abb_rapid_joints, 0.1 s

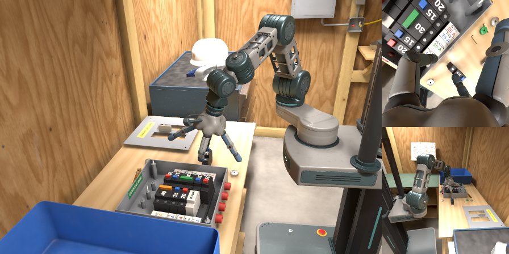R joints 58 -112 23 98 19 50 134, 465 161 115, 25 -2 -97, -10 -99 -1, 54, tips 0 -37 157, 123 0 139, 0 36 157, -123 0 140. Torso joints 564. Base. Camera 330 1069 704, 17 -87 -47, -99 -16 -6
MoveAbsJ [58.3,-112.5,23.1,97.8,19.3,49.8,134.3], vmax, fine, tool0;
g_MoveTo 53.9;
Set_thumb [0.0,-36.5,157.4];
Set_index [123.0,0.0,139.0];
Set_middle [0.0,36.4,157.5];
Set_ring [-122.5,0.0,139.5];
Set_torso [563.7];
Set_base [0.0,0.0,0.0];

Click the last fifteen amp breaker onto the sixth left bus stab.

MoveAbsJ [66.4,-114.2,20.2,104.2,16.3,45.6,130.9], vmax, fine, tool0;
g_MoveTo 53.8;
Set_thumb [0.0,-36.6,157.3];
Set_index [123.5,0.0,138.7];
Set_middle [0.0,35.9,157.7];
Set_ring [-124.2,0.0,138.4];
